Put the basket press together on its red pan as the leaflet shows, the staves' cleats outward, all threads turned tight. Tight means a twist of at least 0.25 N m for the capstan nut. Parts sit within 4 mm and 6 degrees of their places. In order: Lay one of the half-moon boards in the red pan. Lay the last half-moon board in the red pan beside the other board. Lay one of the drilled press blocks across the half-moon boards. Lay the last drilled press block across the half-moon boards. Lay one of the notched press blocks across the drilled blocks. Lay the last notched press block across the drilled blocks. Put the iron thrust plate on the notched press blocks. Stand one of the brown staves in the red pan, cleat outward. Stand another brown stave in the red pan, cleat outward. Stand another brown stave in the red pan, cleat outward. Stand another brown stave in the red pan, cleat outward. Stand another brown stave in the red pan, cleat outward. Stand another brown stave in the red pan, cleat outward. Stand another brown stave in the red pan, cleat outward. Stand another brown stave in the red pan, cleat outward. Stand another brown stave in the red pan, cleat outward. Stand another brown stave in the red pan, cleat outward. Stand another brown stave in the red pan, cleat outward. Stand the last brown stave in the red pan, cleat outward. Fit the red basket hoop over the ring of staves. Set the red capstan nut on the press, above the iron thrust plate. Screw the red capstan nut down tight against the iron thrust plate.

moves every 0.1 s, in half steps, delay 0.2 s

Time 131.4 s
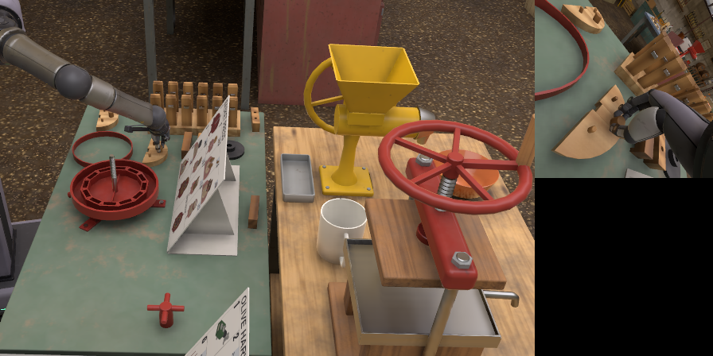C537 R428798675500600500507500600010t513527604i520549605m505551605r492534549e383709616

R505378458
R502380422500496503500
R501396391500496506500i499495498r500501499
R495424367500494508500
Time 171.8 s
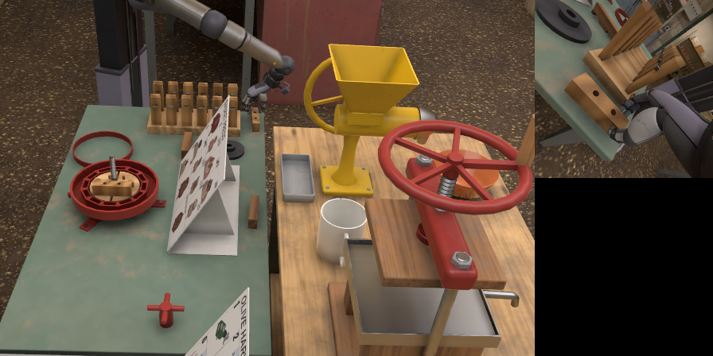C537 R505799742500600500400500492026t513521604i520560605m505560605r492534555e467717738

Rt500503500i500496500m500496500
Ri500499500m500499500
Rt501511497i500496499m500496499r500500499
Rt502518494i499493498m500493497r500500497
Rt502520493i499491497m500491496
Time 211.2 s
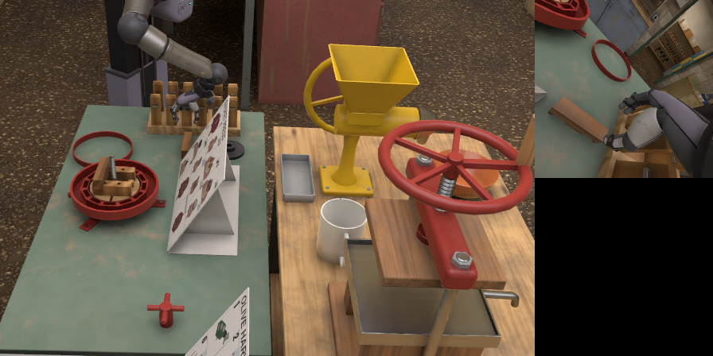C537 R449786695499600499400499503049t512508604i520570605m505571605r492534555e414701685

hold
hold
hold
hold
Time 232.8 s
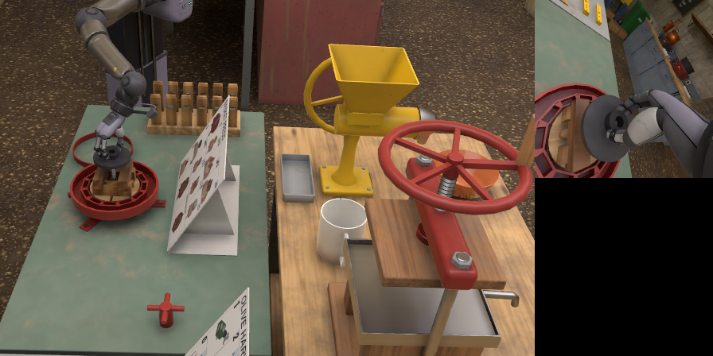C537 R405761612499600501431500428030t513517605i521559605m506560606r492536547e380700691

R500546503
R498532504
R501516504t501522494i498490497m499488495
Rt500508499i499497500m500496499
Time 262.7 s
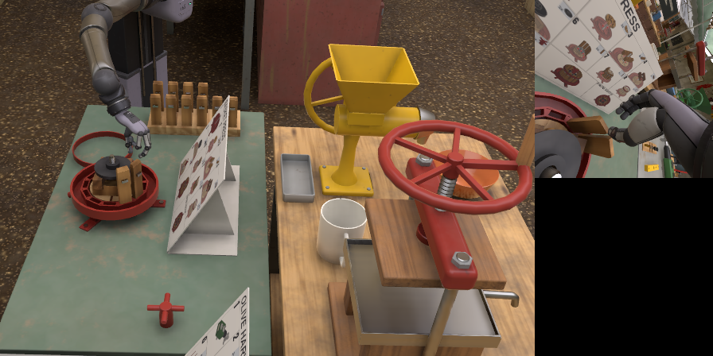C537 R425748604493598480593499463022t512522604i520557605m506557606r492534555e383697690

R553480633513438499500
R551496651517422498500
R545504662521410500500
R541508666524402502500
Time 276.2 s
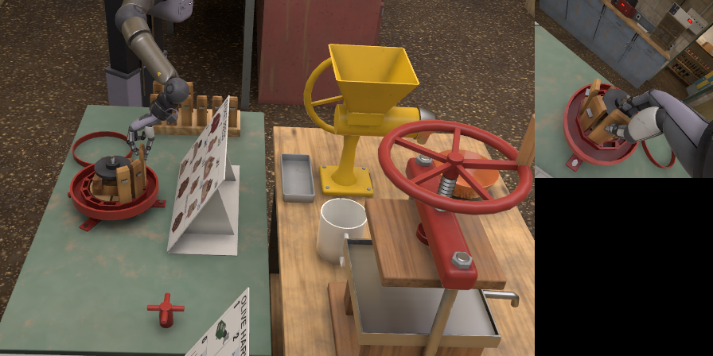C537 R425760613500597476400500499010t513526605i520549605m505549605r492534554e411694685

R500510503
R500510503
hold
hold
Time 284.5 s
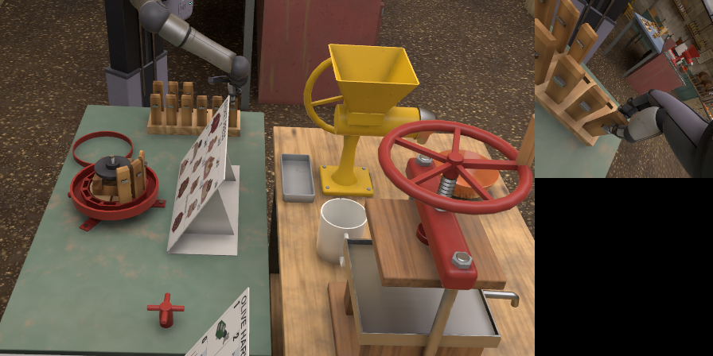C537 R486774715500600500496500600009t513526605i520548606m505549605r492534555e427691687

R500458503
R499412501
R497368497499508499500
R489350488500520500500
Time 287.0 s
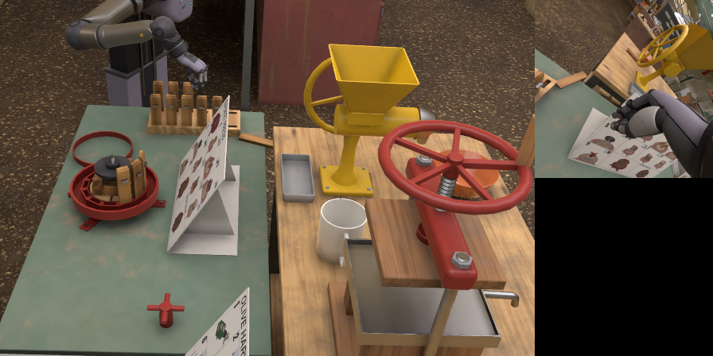C537 R459739674501600500597499476010t513523607i521559609m504534593r492534554e368716701

Rt500482496i496510497m501505489r500500501
Rm501503496
hold
hold
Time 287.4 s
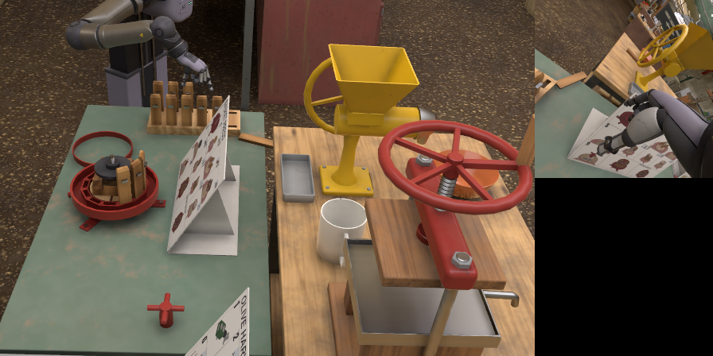C537 R459739674501600500597499476057t513492604i513587604m505536563r492534555e368716701

R523510528504520499500t500504501i500499500
R546522553510540496500t500506502i500498501m500500499r500500499
R572534578516562494500t500507501i500493501m500499500r500501500
R584544586517572489500t500504501i500494502m500500499
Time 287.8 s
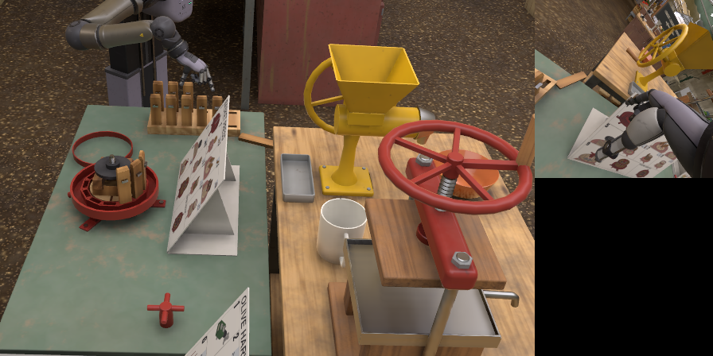C537 R460740676501600501596499471058t512491604i513588604m505537562r492534555e369714700

R590552580516578488500m500500499r500500499
R589560568516578485500t500505500i500495500m500500501r500499500
R591568552515582484500i500494500m500500501
R596578543515584481500t500499500i500501500m500500499
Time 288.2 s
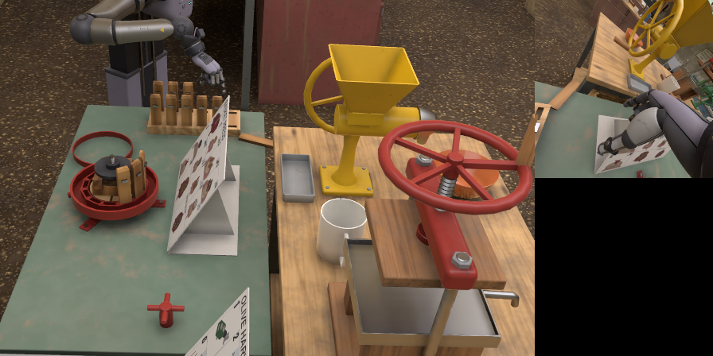C537 R474748689507599508577500436050t512497605i513582606m505537561r492534555e380700691

R602586537512586478500t500501499i500500499m499500500e720428483
R606590536510586475500t500509499i500491499m500500501
R605594534505584473500t500500499i500499500m500500501r500501500
R603598533503584473500t500499500i500501500
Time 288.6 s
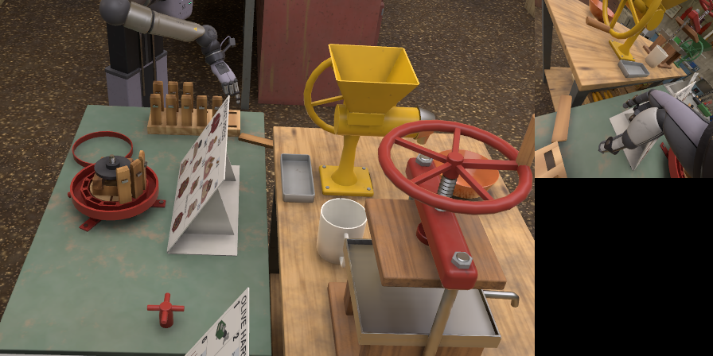C537 R490760695521597509539500408045t513500605i513579606m505537562r492533555e413685686

R596604528501580475500t500504500i500497500
R588610522500574476500t500504500i500493499
R570608514498562480500i500498500
R549600506496548484500t500503500i500497500e571600557
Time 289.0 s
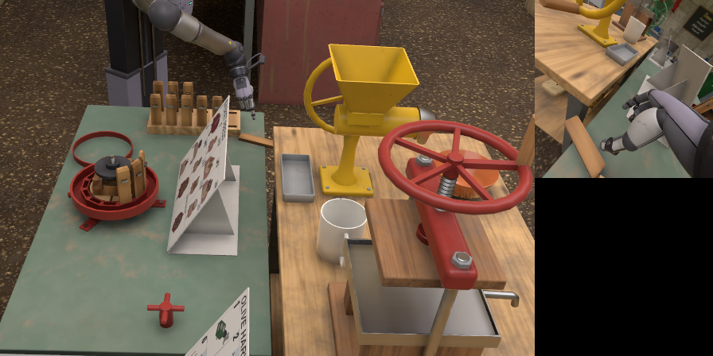C537 R507777699536593497493499400038t513504605i513574606m505537563r492534555e443696694

R528574501499532490500t500501500m500500499e538580539
Rt500499500i500501500m500500499
Rt500501500i500500499
R500502500t500502500i500499500r500500499
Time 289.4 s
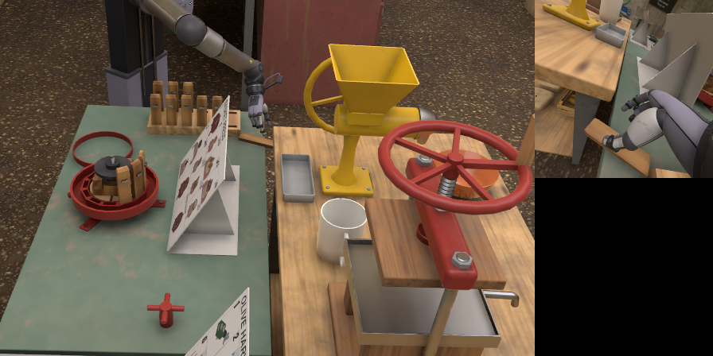C537 R516793699541590486467500405033t513507605i513570606m505537562r492534555e453709701

Rt500499500i500501500m500500501r500499500
Rt500502500i500498500m500500499
Rt500501500i500499500m500500501r500500501
Rt500502500i500497500m500500499r500500499
Rt500501500i499500500m500500501r500500501
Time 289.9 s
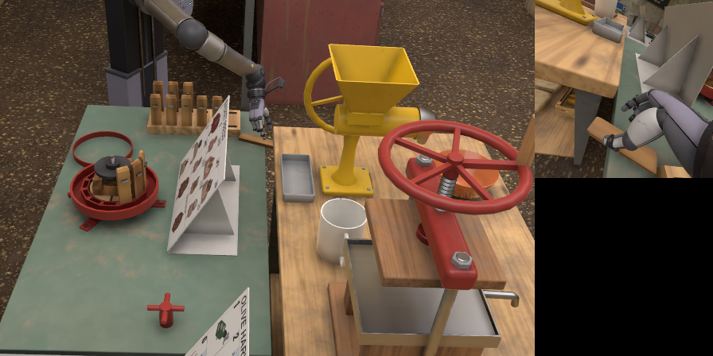C537 R516794699541590486466501406031t513509605i513569605m505537562r492534555e453710702

Ri500501500
Ri500501500r500500501
hold
R503502503499500501500
R508514503
R515526505497498503500
R520534504497498503500
R520536504497498503500t500501500i500498500
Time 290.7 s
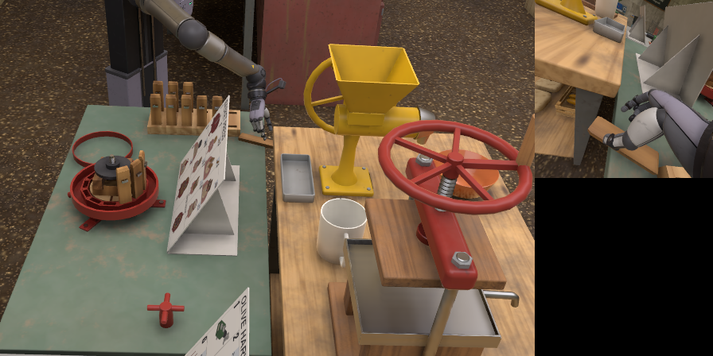C537 R517796699540590485466500406031t513509605i512570605m505537562r492534556e454711703

R515534502t500504500i500496500m500500498r500500498
R514528501t500501500i500499500m500500499r500500499
R513526499t500501500m500500501
R511522498i500501500m500500501r500500501
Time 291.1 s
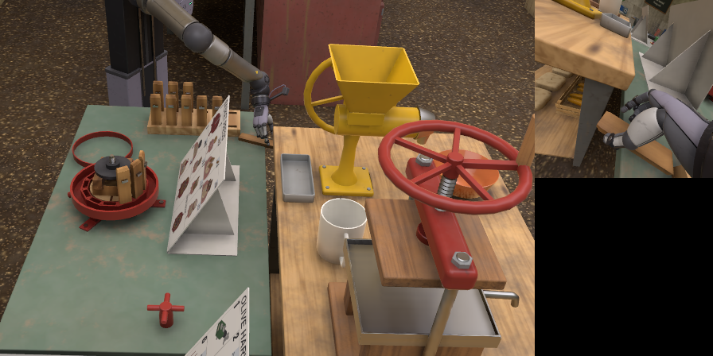C537 R520802699539591485467498406028t513511605i513567605m505537561r492534555e457715707

hold
R503506500
hold
Rt500505500i500495500
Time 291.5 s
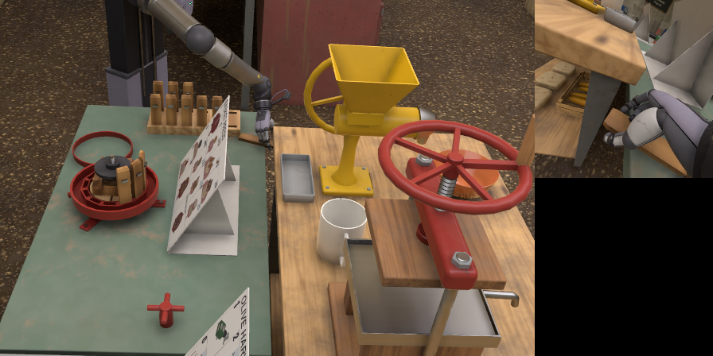C537 R521805699539591485467498406028t513511605i512568605m505537562r492534556e458718709

hold
Rt500505500i500495500
Rt500505500i500495500
Rt500504500i500494500
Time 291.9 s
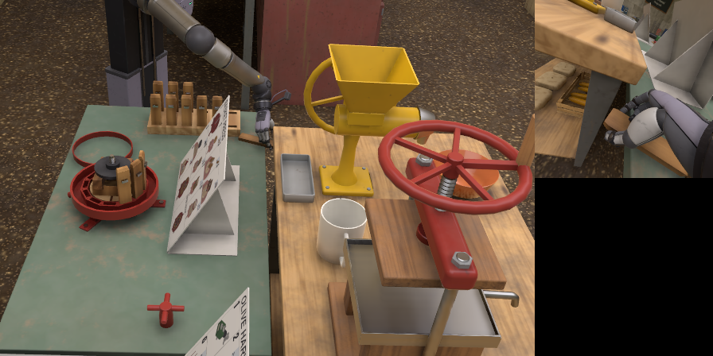C537 R521805699539591485467498406022t513515605i513564605m505537562r492534556e458718709

Rt500504500i500494500
Rt500502499i500497499
Rt500504499i501496499m500500498r500500498
hold
Rt500505499m500500497r500500498
Rr500501498
hold
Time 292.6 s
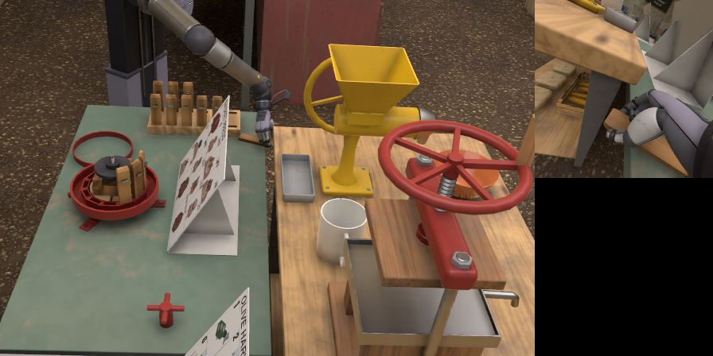C537 R521805699539591485467498406018t513518604i513561605m505537559r492534553e458718709

hold
R494480497500508500500
R489462491500514500500
R485446489501518501500e487472477
R482442492501516504500
R480440499503510506500
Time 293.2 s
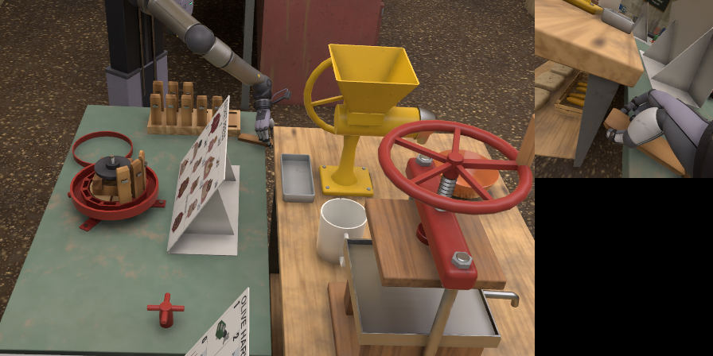C537 R521801698539591483463498407018t513518604i513561605m505537559r492535552e458715707

R478440506502506509500
R475440512505502512500
R472444514506500516500
R468446516509500519500
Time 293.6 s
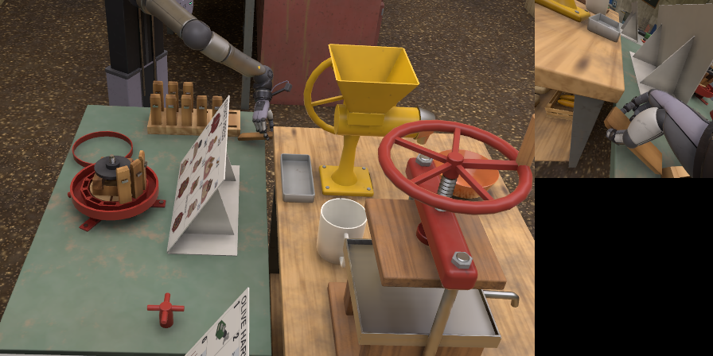C537 R517792697535592482457498410018t513518604i513561605m505537559r492535552e455709704

R467450517509500519500
R462452518510500520500
R459456521510500520500e481476482
R455462522510500520500e477480481
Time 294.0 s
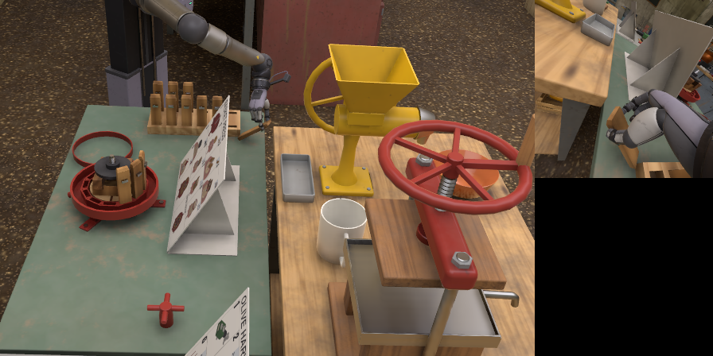C537 R512784700525596487458499409018t513518604i513561605m505537559r492535552e453703700

R454466523510500520500
R451472523509500519500t501504500m500500499r500500499
R449474525510500520500
R448480526509502522500
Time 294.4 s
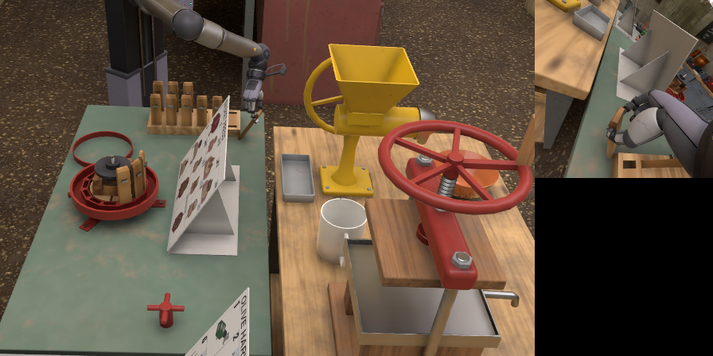C537 R504778703515599493458500409018t513518604i513561605m505537559r492535552e449699697

R449482525509502519500
R459474521506500516500
R471462516505500512500e481484488
R484450509e482480489
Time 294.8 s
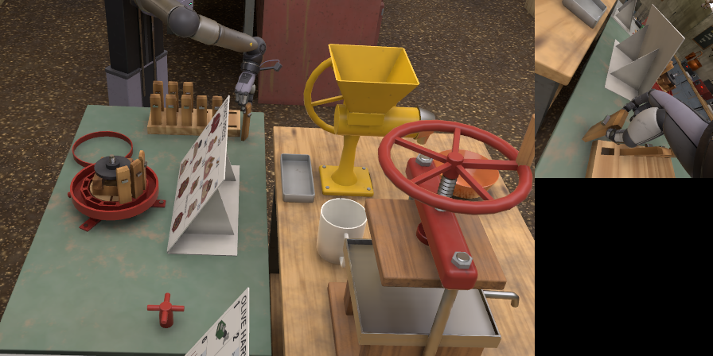C537 R496775707504600498458500409018t513518605i513561605m505537558r492535551e447697696

R491448505e483478491
R497460503e489486494
Re494492497
hold
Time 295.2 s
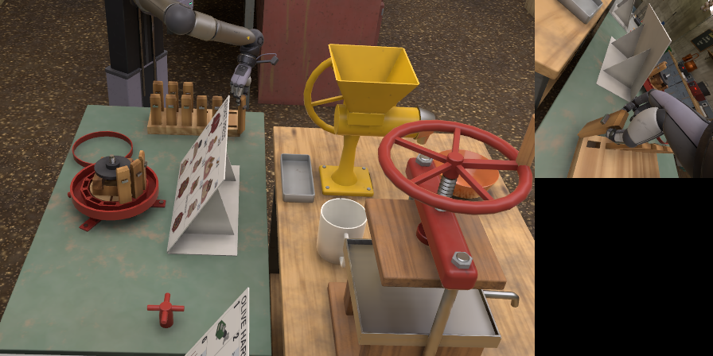C537 R493767708500600500458500409018t513518605i513561605m505537558r492535551e444694694

hold
R500498503
hold
hold
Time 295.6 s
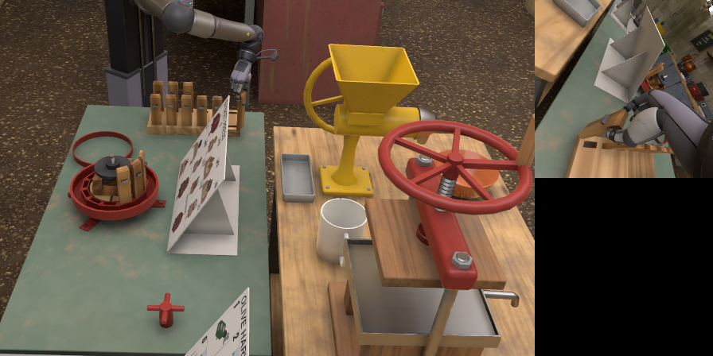C537 R493766708500600500458500409018t513518605i513561605m505537558r492535551e444693694

R499480501
R496464498e494472500
R485458492e480460493
R471466483e471466489
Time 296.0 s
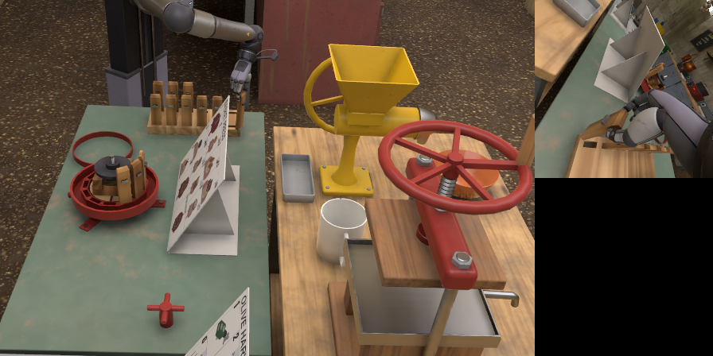C537 R493764708500600500458500409018t513518605i513561605m505537558r492535551e443692694

R448478466
R429488451
R412496439
R405502435501498501500
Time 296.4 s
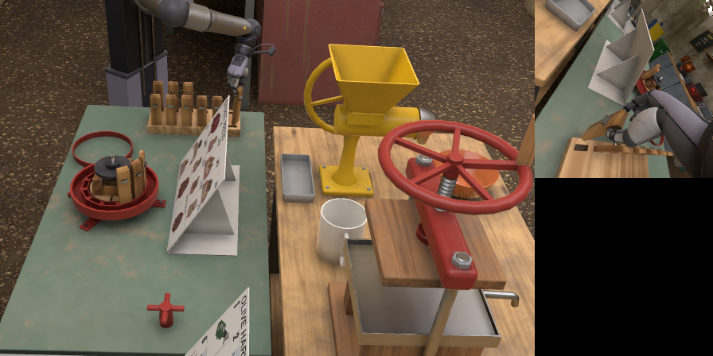C537 R487759705500600500458500409018t513518605i513561605m505537558r492535551e436687691

R404506433500494500500e374514469
R402510435500490500500
R402512435500480500500
R402514435500472500500
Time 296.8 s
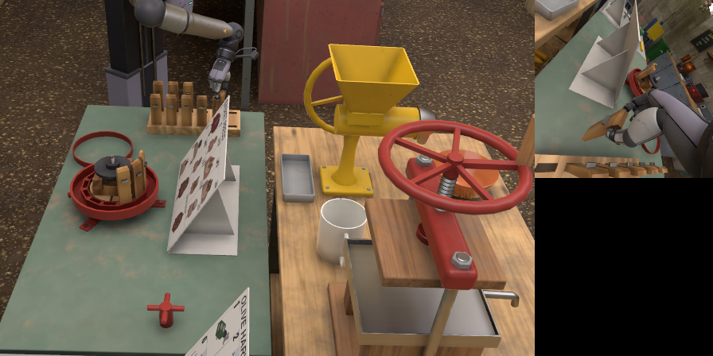C537 R472760694500600500459500409018t513518605i513561605m505537558r492535551e416688686

R401516436500458500500
R402516440499444499500
R404518442499428499500e288600588
R405516441499416499500e295594622
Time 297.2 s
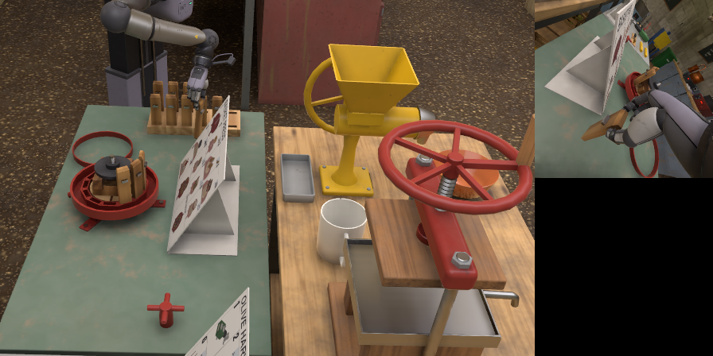C537 R456762682501600501476501403018t513518605i513561605m505537558r492535551e387697688

R405506432499412499500
R407492425496412498500
R414478418496418498500
R423466413496426498500
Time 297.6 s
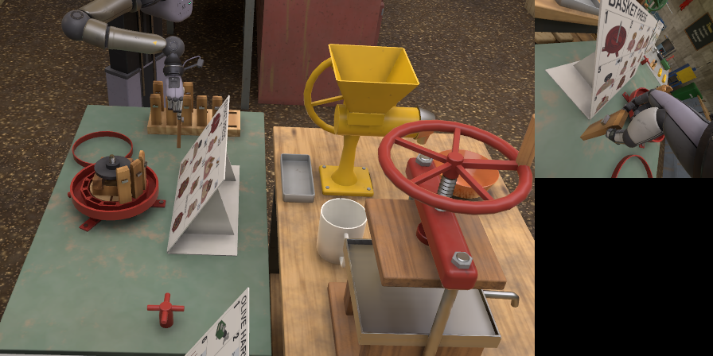C537 R441765672502600502522502402018t513518605i513561605m505537558r492535551e358710708

R435452408497436497500
R445442407497442497500
R453432407497450497500
R459428410497456497500
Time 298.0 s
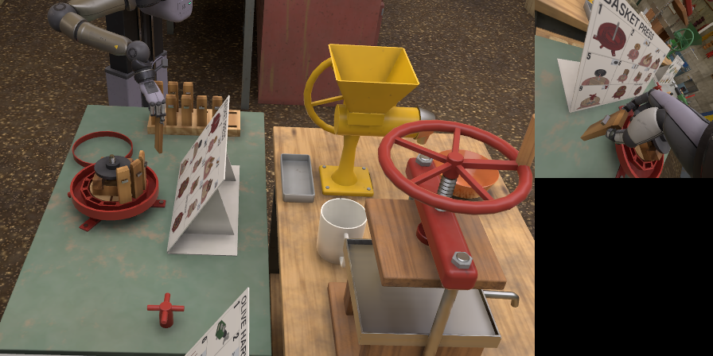C537 R428759658502600502559501419018t513518605i513561605m505537558r492535551e351708717

R463426412499458499500
R466430415499460499500
R469442425500464500500
R476458438500472500500
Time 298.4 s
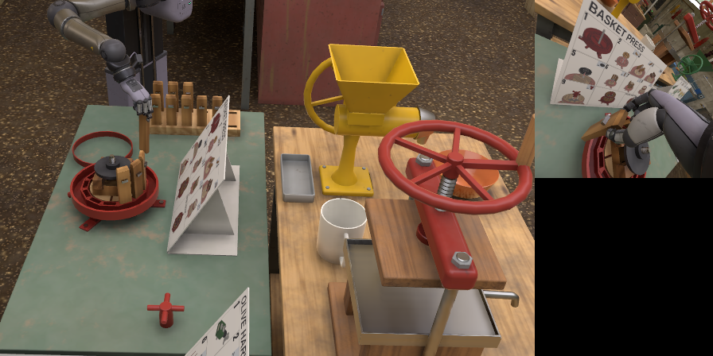C537 R420748643502600502577500437018t513518605i513561605m505537558r492535551e354706712

R483478458500480500500
R491492473497488500500
R496500487
R497502494499498501500
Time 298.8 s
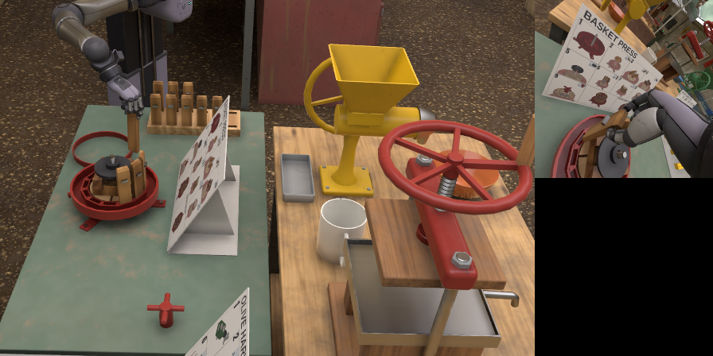C537 R416742633503600503586499449018t513518605i513561605m505537558r492535551e359705706

R500500500
hold
hold
hold
